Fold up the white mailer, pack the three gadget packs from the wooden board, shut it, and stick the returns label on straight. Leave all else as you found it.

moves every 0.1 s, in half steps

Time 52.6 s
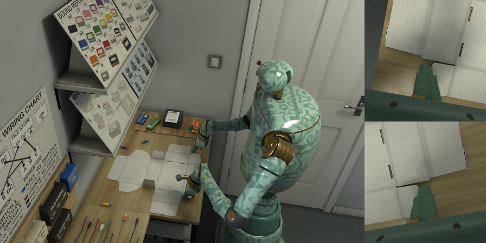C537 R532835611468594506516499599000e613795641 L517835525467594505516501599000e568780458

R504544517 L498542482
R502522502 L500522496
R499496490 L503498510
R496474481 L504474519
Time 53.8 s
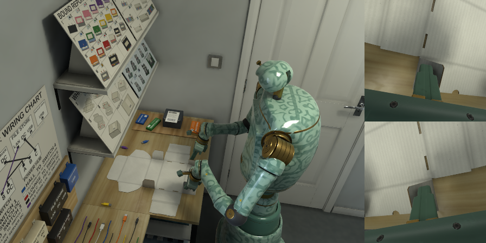C537 R529834593464592484516523596000e612798633 L520833543471592526515478596000e570785464

R494542459481500504500 L508540541520500498500
R495534473490500503500 L507534527510502499500
R498522484 L504524517
R501506492 L503506508
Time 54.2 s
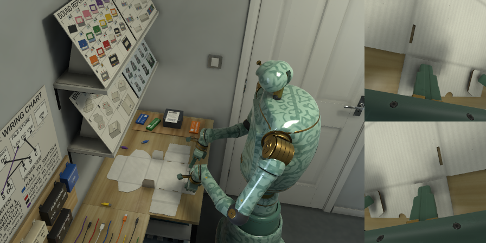C537 R527841585462589474515534593000e613798631 L521840551472589537516466593000e572787467

R501488494500498498500 L503490506498500500500
R501452492504498496500 L503454508496500500500
R499418494508500499500 L501420508492500501500e469486505
R499418494508500499500 L500418504492500501500
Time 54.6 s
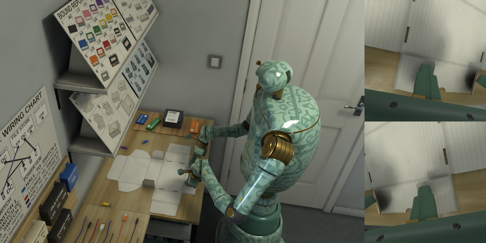C537 R528832584463590476515531594000e611799629 L522832552472590534516469594000e569786468

R498440496508500499500 L500438502492500501500
R498466500 L500466502
Re492498501 L500486502
hold
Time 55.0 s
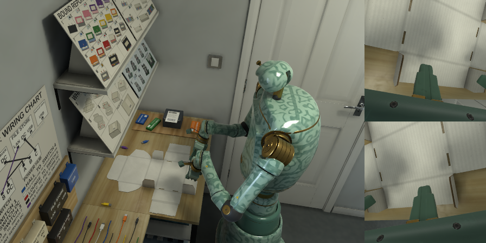C537 R527824583463591480515527595000e608799627 L522824553472591531516473595000e566785470

R502500500
hold
hold
hold
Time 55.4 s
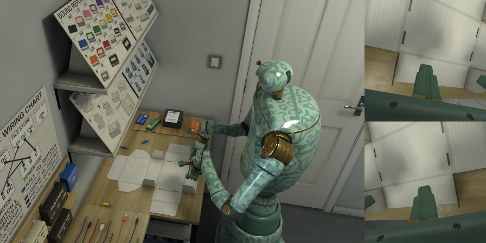C537 R527824583463591480515527595000e608798627 L522823553472591531516473595000e566785470

R483500490492500497500 L502500496498500502500
R460502480484498496500 L505500490496500504500
R433502467472496495500 L510500485491500505500
R416502459464494494500 L512498481489498505514
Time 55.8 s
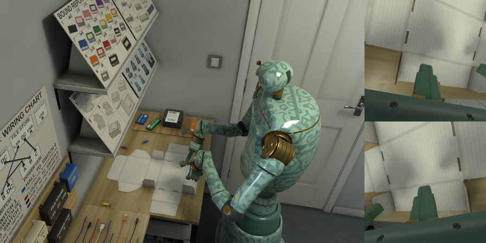C537 R520825579466589469515537592000e601797625 L523824551470591528516476596000e566785469

R410502456462494494500 L512498479489498507500
R414506457464494494500 L512498479489500507508
R430522460470496497500 L512498479487500507500
R451540465480498500500 L512498479487500507506
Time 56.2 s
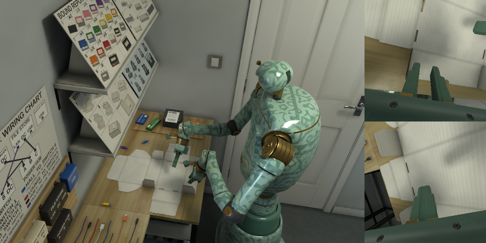C537 R503827570473580447513558581000e586793620 L525823546465592520517485597020e568785468

R473558473490500501500 L514498479487500507500
R488568479 L514498479487500507508
R496560483 L514498479487500507500
R499546490 L512498479489500507500
